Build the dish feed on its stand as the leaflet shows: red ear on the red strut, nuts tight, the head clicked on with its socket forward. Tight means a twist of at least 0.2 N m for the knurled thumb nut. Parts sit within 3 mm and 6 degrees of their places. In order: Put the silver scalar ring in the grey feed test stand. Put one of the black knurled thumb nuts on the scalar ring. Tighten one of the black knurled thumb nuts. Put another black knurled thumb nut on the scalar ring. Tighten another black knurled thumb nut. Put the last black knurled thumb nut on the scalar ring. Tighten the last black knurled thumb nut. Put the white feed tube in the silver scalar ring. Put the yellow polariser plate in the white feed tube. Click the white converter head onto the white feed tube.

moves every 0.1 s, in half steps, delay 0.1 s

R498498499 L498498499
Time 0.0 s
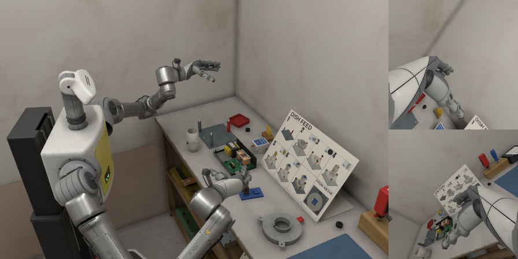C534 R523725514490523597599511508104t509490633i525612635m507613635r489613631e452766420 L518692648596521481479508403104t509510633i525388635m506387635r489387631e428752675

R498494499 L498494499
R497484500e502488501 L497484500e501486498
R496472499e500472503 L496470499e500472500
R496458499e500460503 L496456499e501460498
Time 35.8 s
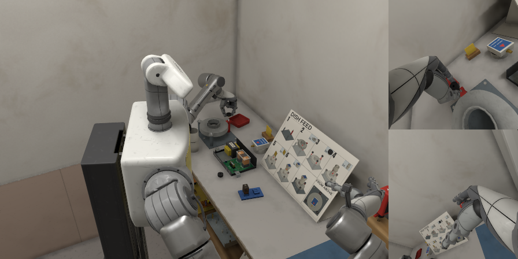C534 R604689453490524597599512507104t509490633i525612635m507613635r489613631e533730359 L536769681500600500404500471010t516467634i516431635m507451568r489453560e470741604

Lt501483495
Lt501483495
Lt501483495
Lt501483495
Lt501483495
L497500497t501483495
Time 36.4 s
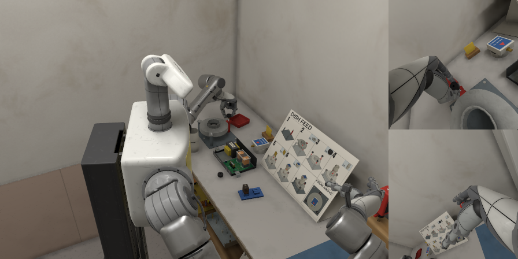C534 R604689453490524597599512507104t509490633i525612635m507613635r489613631e533730359 L536770681500600500404500471010t516467634i516431635m507451568r489453560e470741603

L496502499t501483495
L496504499t501483495
L498504499t501483495
L498506499t501483495
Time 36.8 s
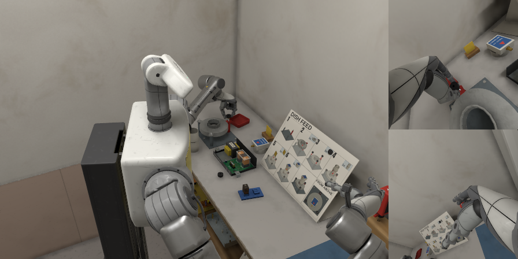C534 R604689453490524597599512507104t509490633i525612635m507613635r489613631e533730359 L536771681500600500404500471010t516467634i516431635m507451568r489453560e470741603

L498506499t501483495
L498506499t501483495
L498506496t501483495
L498506496t501483495
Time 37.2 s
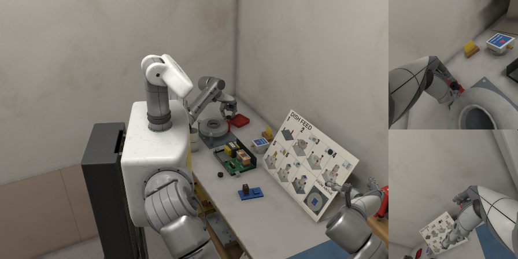C534 R604689453490524597599512507104t509490633i525612635m507613635r489613631e533730359 L536773681500600500404500471010t516467634i516431635m507451568r489453560e470741603

L498506499t501483495
L498506499t501483495
L498504499t501483495
L497504497t501483495
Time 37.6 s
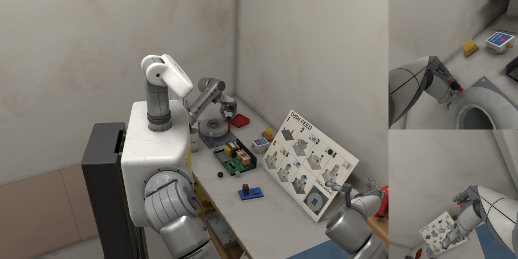C534 R604689453490524597599512507104t509490633i525612635m507613635r489613631e533730359 L536775681500600500404500471010t516467634i516431635m507451568r489453560e470742602

Lt500484495
Lt500484495
L498502499t500484495
Lt500487496i502513496
L498500499500502500500t500495499i501505499
L500496497500506500500t500501500i500499500
L498496496500506500500
Li500499500
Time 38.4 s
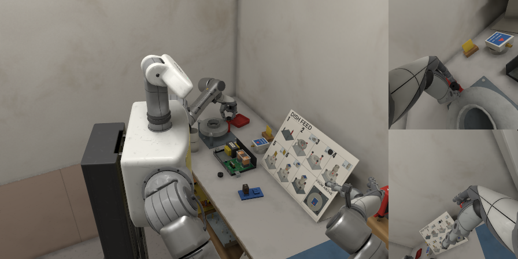C534 R604689453490524597599512507104t509490633i525612635m507613635r489613631e533730359 L536775681500600500404500472012t515469634i516430635m507451568r489453560e470742603

L498498499500470500500t500500499i500499500
L498498499500428500500t500502500i500498500
L500496497500404500500t499504500i500496500e546558434
L500496497500400500500
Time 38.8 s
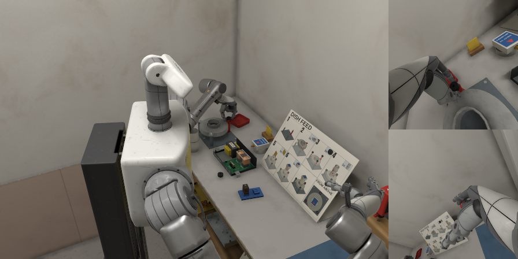C534 R604689454490524597599512507104t509490633i525612635m507613635r489613631e533730359 L536775681500600500412500452014t515470634i516428635m507451568r489453560e471745599

L500498497502398501500i500498500m500501503r500501503
L501498498503398503500t500502500m500502507r500501505
L501498498503398503500m500502508r500501506
L500496497502398501500m499501508r500501506
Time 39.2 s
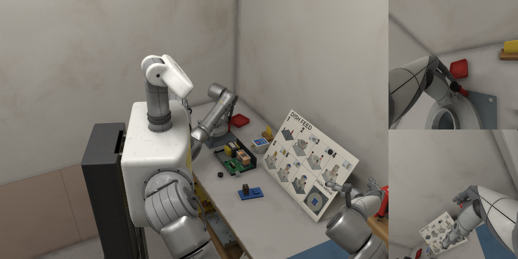C534 R604689453490524597599512507104t509490633i525612635m507613635r489613631e533730359 L536775681501600499465500406018t515473634i516425635m507453571r489454563e486754587

L500496497500398503500r500501505
L500498497500398503500t500499500m499499504r500502505
L500496500502398504500t501496500i500504500
L500496500502400504500m500499502
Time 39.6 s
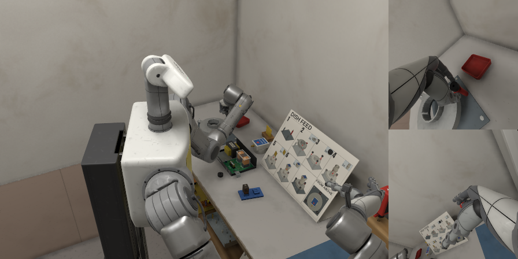C534 R604689453490524597599512507104t509490633i525612635m507613635r489613631e533730359 L536775681502600499526499403019t515474634i516424635m507454578r489455569e506751583

L498496499499400504500t501496500i500504500
L498496499500404503500t501497500i500504500
L498494499500438503500i500504500
L497494497500480503500t500501500i499500500
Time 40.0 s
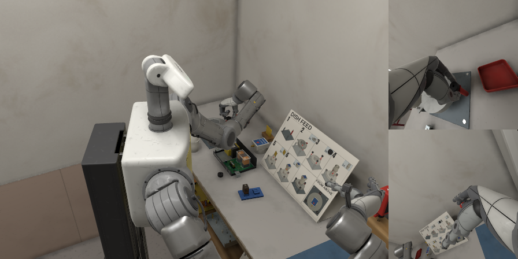C534 R604689453490524597599512507104t509490633i525612635m507613635r489613631e533730359 L537775681501600500587499451013t515470634i517428635m507453580r489457572e522738589

L497496497499512502500t500495499i500506498m500500499r500500499
L497496497500528500500t501488497i502511497m500500496r500500497
L497496497500556500500t501484495i502516495
L497498497500584500500t501485495i502515495m500500497r500500497e435566465
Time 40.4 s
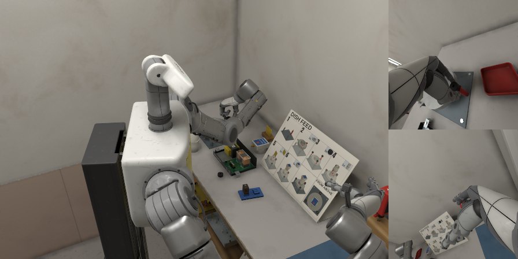C534 R604689453490524597599512507104t509490633i525612635m507613635r489613631e533730359 L536775681500600500587500451011t515469634i516430635m507453579r489457571e523737590

L497496497501602498500t501484495i502516495m500500497r500500497
L497496497501606498500t501485496m500500497r500500497
L497496497501608498500t501485496m500500497r500500497
L497496497501608498500t501485496m500500497r500499497e404528504
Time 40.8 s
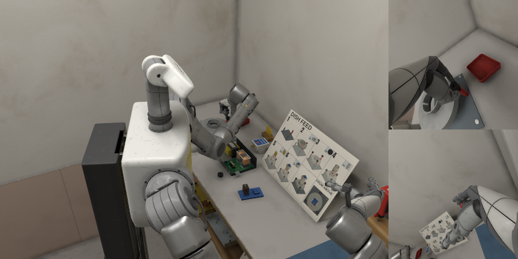C534 R604689453490524597599512507104t509490633i525612635m507613635r489613631e533730359 L536775681500600500547500412010t516468633i516430635m507453575r489457567e508750583

L497496497500606497500t501485496m500500497r500499497
L497496497500606497500t501485496m500500497r500499497
L498496499500608497500t501485496m500500497r500499497
L498496499498608496500t501485496m500499497
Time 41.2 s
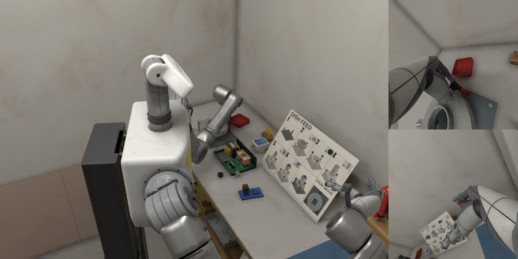C534 R604689453490524597599512507104t509490633i525612635m507613635r489613631e533730359 L536775681499600500465500406010t516467633i516430635m507452571r489455563e488754586

L497496497497606497500t501485496r500499498
L497496497497606497500t501485496r500499499
L498496499497606497500t501485496e469428578
L498496499497608497500t501485496r500499500
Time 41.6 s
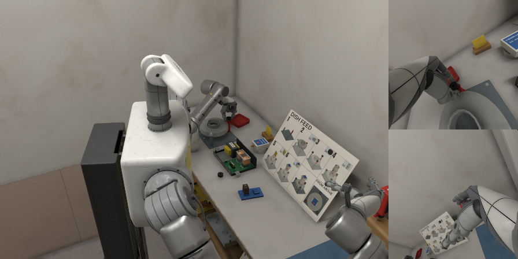C534 R604689453490524597599511507104t509490633i525612635m507613635r489613631e533730359 L536775681498600501410499456011t516468634i516430635m507452568r489454560e472745599

L498496499497608497500t501485495
L497496497497604497500t500488497i502512497
L497494497497574497500t500495499i501505499
L498494499497542497500t500500501i500499500r500501500
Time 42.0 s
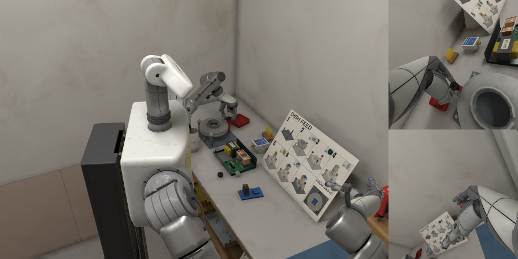C534 R604689453490524597599511507104t509490633i525612635m507613635r489613631e533730359 L536775681499600501405499530011t516468634i516431635m507452568r489453560e474727615

L497494497498520499500t500501500
L497496497500504500500i500499500
L500498497500464500500t500500499i500499500e478540477
L500498497500418500500t500502500i500497500
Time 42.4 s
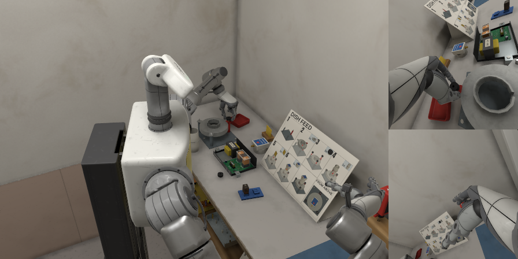C534 R604689453490524597599512507104t509490633i525612635m507613635r489613631e533730359 L536775681500600500412500548014t515470634i516429635m507452568r489454560e479721619

L495498496500390500500t500502500
L495496496501384498500t500502500i500499500e468596416
L500496497501384498500t500502500i500499500m500501504r500501503
L501498498501384498500t500502500m500501506r500501506e535578417
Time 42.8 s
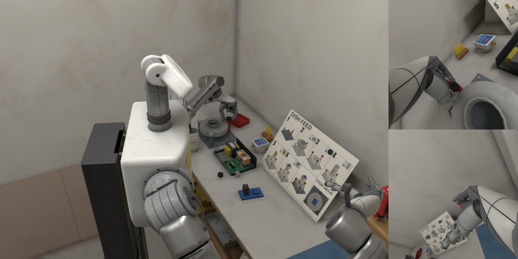C534 R604689453490524597599511507104t509490633i525612635m507613635r489613631e533730359 L536775681499600499401499484017t515472634i516426635m507452568r489454560e469738606

L501498498503384500500i500498500m500500506r500501506
L501498498503382500500m500499505r500501506
L501496498503382503500m500499504r500501505
L500496497502384504500r500501504
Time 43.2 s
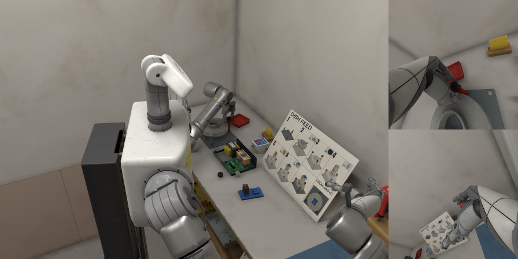C534 R604689453490524597599512507104t509490633i525612635m507613635r489613631e533730359 L536775681501600499436500423019t515474634i516425635m507452574r489456566e479752590

L500496497502384504500m500500502
L500496500503384503500t500499500m500501503
L500498500502384504500t501495500i500504500m500501503
L500498500502384504500
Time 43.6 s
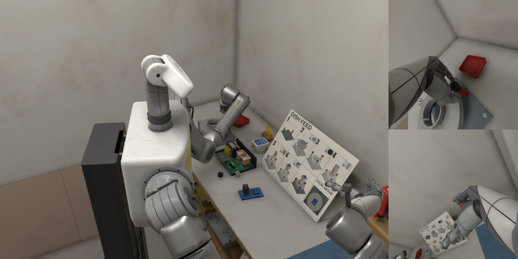C534 R604689453490524597599512507104t509490633i525612635m507613635r489613631e533730359 L536775681501600499513499401020t515474634i516424635m507452577r489457571e502752584

L500496497502384504500
L498494499500388503500t501496500i500504500
L498494499500424503500t500501500
Li500504500
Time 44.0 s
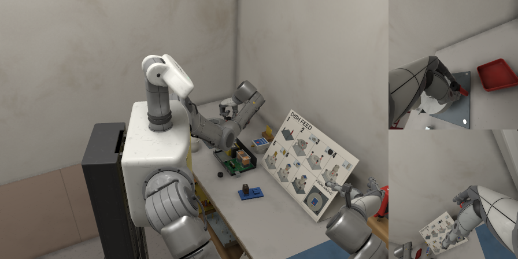C534 R604689453490524597599512507104t509490633i525612635m507613635r489613631e533730359 L536775681501600500586499449013t515469634i517428635m507453580r489457571e521738589

L497496497500494503500t500495499i500504499
Lt501488497i501510497m500500497r500499497
Lt501484496i502513496r500500497
L498496496500502500500t501485496i502513496m500500496r500500497
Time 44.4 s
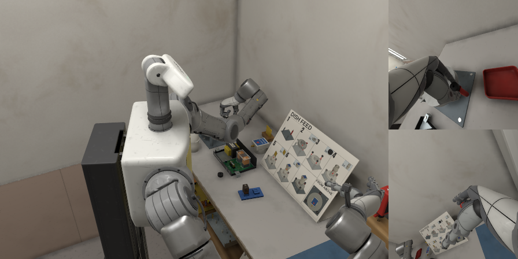C534 R604689453490524597599511507104t509490633i525612635m507613635r489613631e533730359 L536775681500600500593500462011t515469634i516430635m507453579r489456570e524734592

L497496497500514500500t501485496i502514496m500500497r500500497
L497496497500532500500t501485496i502515496m500500497r500500497
L498496499501560498500t501484495i502516495m500500497r500499497
L497496497501588498500t501484495m500500497r500499497e433568465
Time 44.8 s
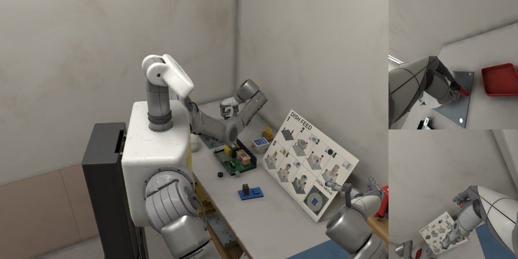C534 R604689453490524597599512507104t509490633i525612635m507613635r489613631e533730359 L536775681499600500588500452010t516468634i517430635m507453575r489456566e522737590

L497496497500602500500t501484495m500500497r500499497
L497496497500606500500t501484496m500500497r500499497
L497496497500608497500t501485496m500500497e407544491
L497496497500608497500t501484496m500500497r500499498
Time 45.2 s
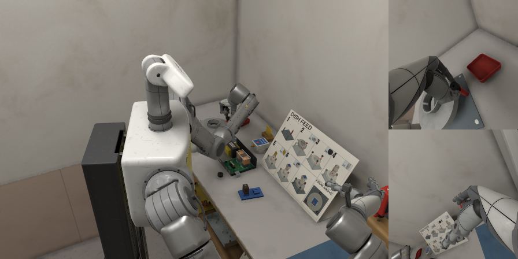C534 R604689453490524597599512507104t509490633i525612635m507613635r489613631e533730359 L536775681499600500539500408010t516468634i516430635m507453571r489455562e507750584

L497496497500608497500t501485495m500499498r500499499
L497496497500606497500t501485495
L496496499500606497500t501485495
L497496500498608496500t500485496
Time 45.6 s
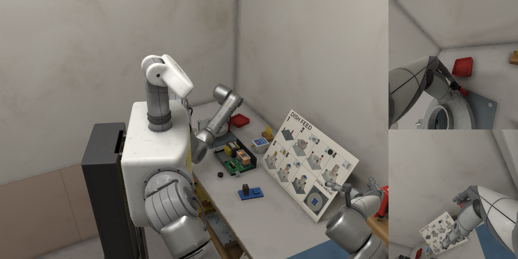C534 R604689453490524597599512507104t509490633i525612635m507613635r489613631e533730359 L536775681498600500474500403010t516467634i516430635m507452568r489454560e487754586

L498496499498608496500t500485496
L497496497498606496500t500485496
L497496497497606497500t500484495e468426577
L498496499497608497500t500485495
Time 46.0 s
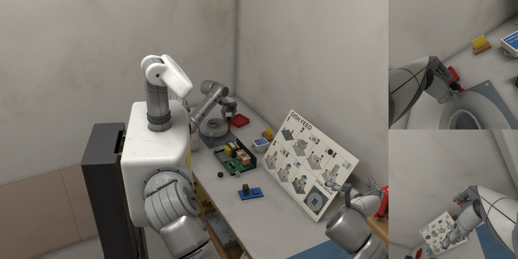C534 R604689453490524597599511507104t509490633i525612635m507613635r489613631e533730359 L536775681499600501410499456010t516467634i516430635m507452568r489454560e471745599

L498496499497608497500t500485495
L498496499497602497500t500487496i502513496
L497494497497574497500t500495499i501505499
L497494497498542499500t500499500i500499500
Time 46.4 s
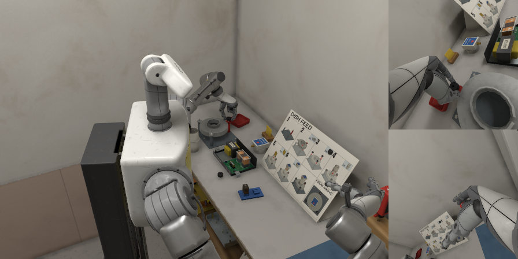C534 R604689453490524597599511507104t509490633i525612635m507613635r489613631e533730359 L536775681499600501402499521011t516468634i516431635m507452568r489454560e474727615

L497494497500520500500t500499500
L497496497500506500500t500500499i500499500
L498496499499464502500t500501500i500499500e479536478
L498498499499418502500t500502500i500497500
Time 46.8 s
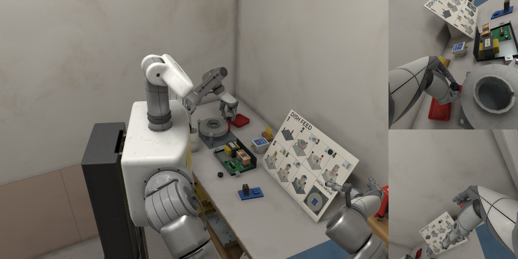C534 R604689453490524597599512507104t509490633i525612635m507613635r489613631e533730359 L536775681500600500413500548013t515470634i516429635m507452568r489454560e478721619

L497498497500390500500t500503500i500496500
L497496497501384498500i500497500e464598418
L498496496503384497500t500502500m500501505r500502505
L501498498503384500500m500502508r500503507e530580416
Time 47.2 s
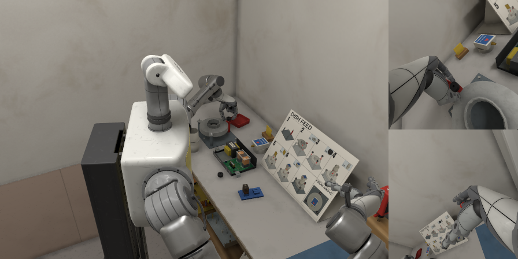C534 R604689453490524597599511507104t509490633i525612635m507613635r489613631e533730359 L536775681499600499401499484018t515473634i516425635m507452568r489454560e469738606

L501498498503384500500t500501500m500502508r500503507
L501498498503384500500i500499500m499500506r500501506
L500498497502386501500m499500502
L503496497503386503500m500500502
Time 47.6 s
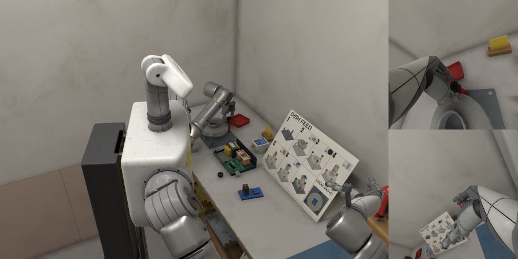C534 R604689453490524597599512507104t509490633i525612635m507613635r489613631e533730359 L536775681501600499444500417018t515474634i516425635m507454577r489457568e478752591

L501496498502384504500m500500502r500500501
L501498498502384504500
L500498497502384504500t501496500i500504500m500499502
L500498497502384504500
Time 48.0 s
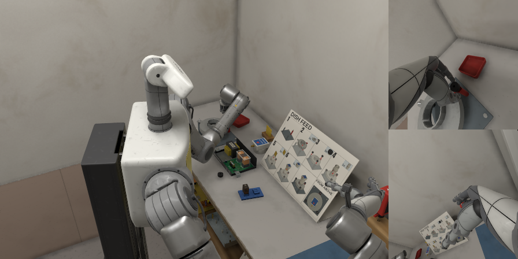C534 R604689453490524597599512507104t509490633i525612635m507613635r489613631e533730359 L536775681502600499512499401019t515474634i516424635m507454579r489457571e500752584

L498494499502384504500
L500494500502390504500t501497500i500504500
L500494497500430503500i500504500
L498494499500478503500t501497500i500504500
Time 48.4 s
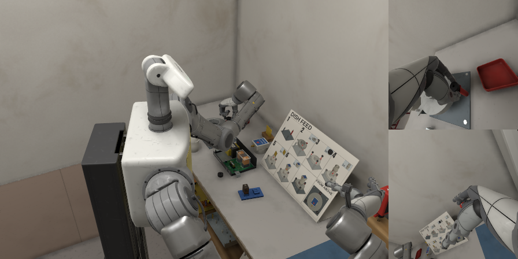C534 R604689453490524597599512507104t509490633i525612635m507613635r489613631e533730359 L536775681501600500580499440014t515470634i517427635m507453580r489457571e520739589

L497496497500512503500i500499500
L497496497502528501500t500496499i500505499m500500499
L497496497500556500500t500490497i501511497m500500497r500499497
L497498497500584500500t501485496i502517495m500500496r500500497e433562468
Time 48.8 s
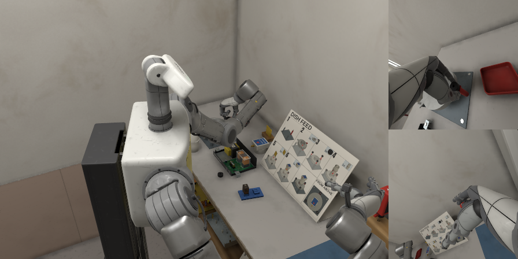C534 R604689453490524597599511507104t509490633i525612635m507613635r489613631e533730359 L536775681500600500588500452012t515469634i517429636m507453580r489457571e521738590

L497498497500602500500t501487497i502514496r500500497
L497496497501606498500t501486496i503514496m500500497r500500497
L497496497500606497500t501485495i503515495m500500497r500500497
L497498497500606497500t501485495m500500497r500499497e400528506
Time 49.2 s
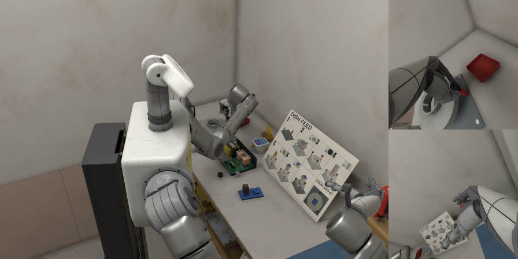C534 R604689453490524597599511507104t509490633i525612635m507613635r489613631e533730359 L536775681499600500537500407010t516468634i517431635m507453576r489457567e506750584

L498498499500606497500t501486496m500500497r500499497
L497496497500606497500t501486496m500500497r500499497
L497496497500606497500t501486496m500500497r500499497
L498496499500606497500t501486496m500500497
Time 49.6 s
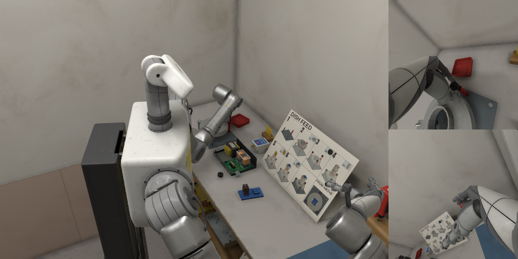C534 R604689453490523597599512507104t509490633i525612635m507613635r489613631e533730359 L536775681499600500464500407010t516467633i517431635m507453572r489455563e486753587

L498496499498608496500t501486496m500500497r500499498
L497496497497606497500t501486496m500499498r500499499e446436572
L497496497497606497500t501485496m500499498r500499499
L497496497497606497500t501486496e502418577
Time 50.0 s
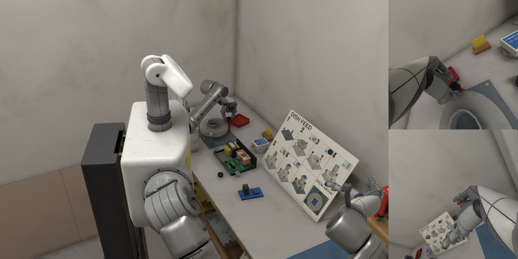C534 R604689453490524597599511507104t509490633i525612635m507613635r489613631e533730359 L536775681498600501410499457010t516467633i517431635m507452569r489454561e470744600

L497496497497606497500t501485496
L498496499497602497500t501489497i502512497
L498494499497574497500t500495499i500504499
L497494497498542499500t500499500i500499500
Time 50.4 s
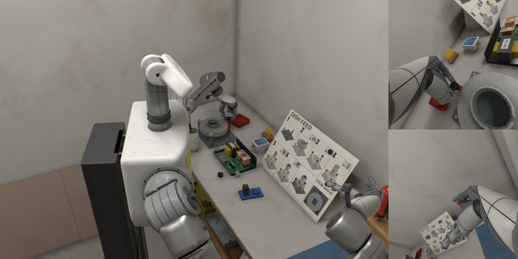C534 R604689453490524597599512507104t509490633i525612635m507613635r489613631e533730359 L536775681499600501405499530010t516468634i517431635m507452568r489454560e474727615

L497496497498520499500t500500499i500499500
L497496497500510500500t500501500i500499500
L498496499500504500500i500499500
Lt499502500i500498500
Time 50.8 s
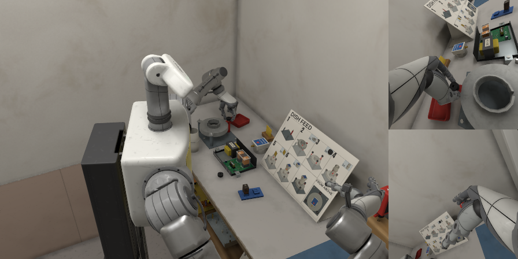C534 R604689453490524597599512507104t509490633i525612635m507613635r489613631e533730359 L536775681500600500413500549013t515469634i517429635m507452567r489454560e479720619

hold
hold
L498498496500456500500t500502500i500499500m500501505r500502504
L498498496500410500500t500503500i500499500m500502508r500503507e433592443
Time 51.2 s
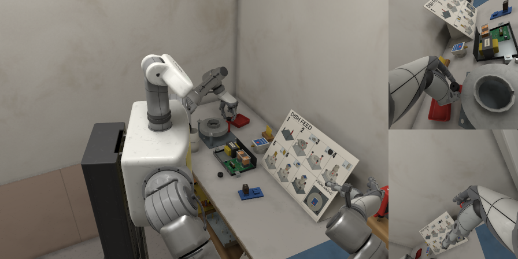C534 R604689453490524597599512507104t509490633i525612635m507613635r489613631e532730359 L536775681500600500413500550016t515471634i517427635m507452567r489454560e479720619

L495498496500386500500i500498500m500502508r500503507
L497494497501384498500m499500507r500501506
L498496499503384500500r500500504e496586419
L501498498503384500500i499500500m500500502
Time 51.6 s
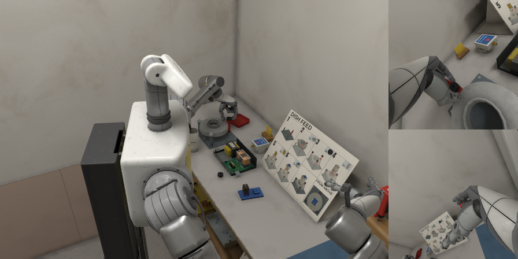C534 R604689453490524597599511507104t509490633i525612635m507613635r489613631e533730359 L536775681499600499402499482018t515474633i517425635m507454576r489457568e468738606

L501498498503386500500t500501501m500500502r500500502
L500498497503386500500e584552429
L500498497503384500500
L500498497503384503500m500499501
